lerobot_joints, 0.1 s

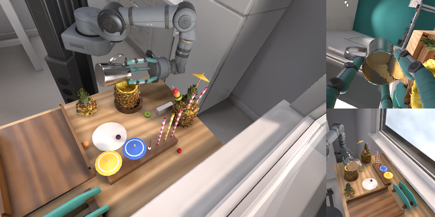R joints 29 -35 71 111 -83 126 -13, 304 -247 198, -68 -70 22, -70 53 -48, 70. Torso joints 731. Base. Camera 463 -759 638, 2 64 -77, 98 15 15
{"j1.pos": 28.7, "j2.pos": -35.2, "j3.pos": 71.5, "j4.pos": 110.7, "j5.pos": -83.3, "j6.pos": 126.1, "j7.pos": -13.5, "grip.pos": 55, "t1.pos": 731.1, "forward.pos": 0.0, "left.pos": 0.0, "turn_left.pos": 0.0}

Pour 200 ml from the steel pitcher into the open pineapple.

{"j1.pos": 30.3, "j2.pos": -37.4, "j3.pos": 66.3, "j4.pos": 113.4, "j5.pos": -79.2, "j6.pos": 120.0, "j7.pos": -11.2, "grip.pos": 39, "t1.pos": 731.2, "forward.pos": 0.0, "left.pos": -0.1, "turn_left.pos": 0.0}
